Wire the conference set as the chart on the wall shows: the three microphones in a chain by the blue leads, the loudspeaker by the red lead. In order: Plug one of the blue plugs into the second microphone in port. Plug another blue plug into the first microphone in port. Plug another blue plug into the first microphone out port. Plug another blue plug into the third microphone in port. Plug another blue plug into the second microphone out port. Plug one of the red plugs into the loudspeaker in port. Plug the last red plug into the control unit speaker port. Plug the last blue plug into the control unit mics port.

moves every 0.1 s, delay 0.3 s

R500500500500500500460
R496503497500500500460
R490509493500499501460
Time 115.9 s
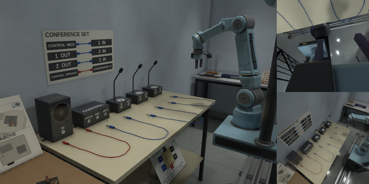C516 R605569636501600499558500581072e647494569

R482516488501499502461
R475522485502499503500
R469526481502498504500
R466529479503497505500
R465530478503497505500
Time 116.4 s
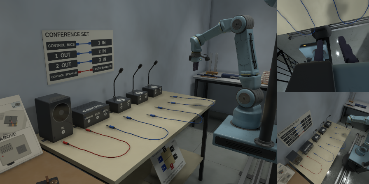C516 R599574632499600500557500582030e646495569

R465529478503497506500
R464529478504496507500
R464530477504496507500
R465529478504497507500
R465530478504496507500
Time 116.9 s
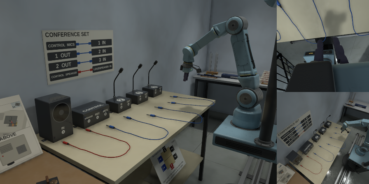C516 R580590621489599505552501585024e639496570

R465529478504496507500
R464529478504496507500
R464529478504496507500
R465529479503497507500
R465529479503497506500
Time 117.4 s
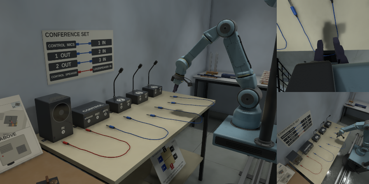C516 R561607608476596511546501589024e627500572

R464529478503497505500
R467527479503498505500
R471524482502498504500
R477518486501498503500
R484513491501499502500
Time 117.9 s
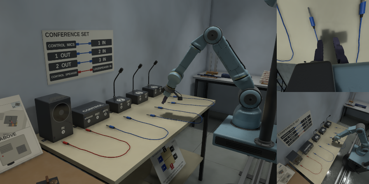C516 R541624596465592515540501592024e608509570

R492506495
R497502498
hold
hold
R497505501
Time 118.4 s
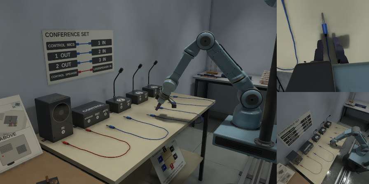C516 R532631590461591516538500592024e596516565

R494511502
R491517503500501500500
R489520503
R489520503
R492517503
R495511503
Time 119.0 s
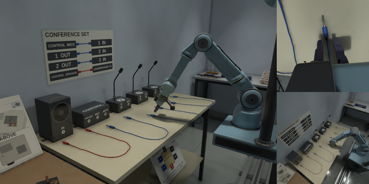C516 R529636591461591516539500592024e592520566

R497507502
hold
R500501500
hold
hold
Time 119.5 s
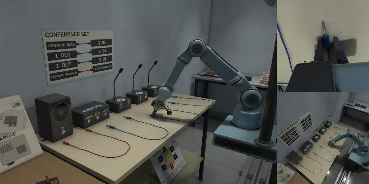C516 R526644593461591516539500592024e586527568

R500500500500500500476
hold
hold
hold
hold
hold
